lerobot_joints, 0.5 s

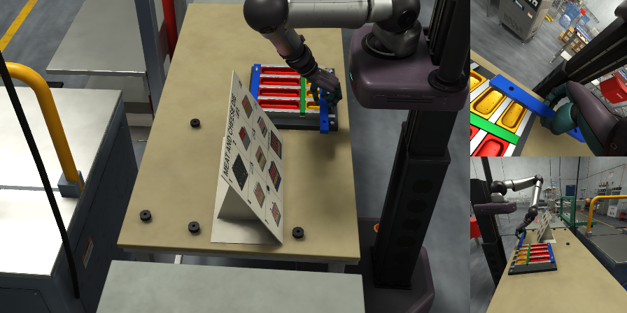R joints -24 79 -42 124 -121 -48 -67, 202 -112 960, 0 0 -100, -100 1 0, 19, tips 15 29 124, 24 64 125, 6 64 125, -10 43 55, -22 42 50. Torso joints 934. Base. Camera 324 1269 2058, 9 -71 -70, -100 -9 -3
{"j1.pos": -23.8, "j2.pos": 78.7, "j3.pos": -41.9, "j4.pos": 124.3, "j5.pos": -120.6, "j6.pos": -47.9, "j7.pos": -67.0, "grip.pos": 20, "thumb_x.pos": 15.0, "thumb_y.pos": 29.3, "thumb_z.pos": 124.2, "index_x.pos": 23.8, "index_y.pos": 63.8, "index_z.pos": 125.4, "middle_x.pos": 6.1, "middle_y.pos": 63.7, "middle_z.pos": 125.3, "ring_x.pos": -10.0, "ring_y.pos": 43.3, "ring_z.pos": 55.4, "little_x.pos": -21.9, "little_y.pos": 42.0, "little_z.pos": 50.5, "t1.pos": 934.1, "forward.pos": 0.0, "left.pos": 0.0, "turn_left.pos": 0.0}

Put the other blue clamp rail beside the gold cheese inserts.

{"j1.pos": -4.1, "j2.pos": 84.0, "j3.pos": -49.4, "j4.pos": 116.9, "j5.pos": -124.5, "j6.pos": -45.5, "j7.pos": -81.5, "grip.pos": 5, "thumb_x.pos": 17.0, "thumb_y.pos": 51.6, "thumb_z.pos": 116.5, "index_x.pos": 22.6, "index_y.pos": 52.9, "index_z.pos": 121.4, "middle_x.pos": 5.5, "middle_y.pos": 51.8, "middle_z.pos": 120.4, "ring_x.pos": -10.2, "ring_y.pos": 43.6, "ring_z.pos": 55.2, "little_x.pos": -21.5, "little_y.pos": 42.0, "little_z.pos": 50.4, "t1.pos": 934.2, "forward.pos": 0.0, "left.pos": -0.1, "turn_left.pos": 0.0}
